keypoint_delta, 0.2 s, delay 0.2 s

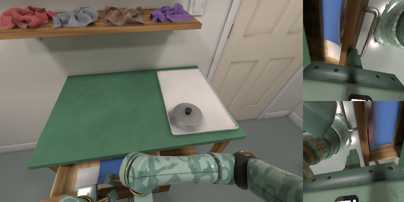R -26 548 113, 0 100 -1, -15 1 99, 0. L -191 603 104, -3 95 31, 15 31 -94, 0. Base. Head -8 45. Camera 1373, 0 71 71, 100 0 0

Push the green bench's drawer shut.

R500500501500501500500501500 L497509524493488535493482532
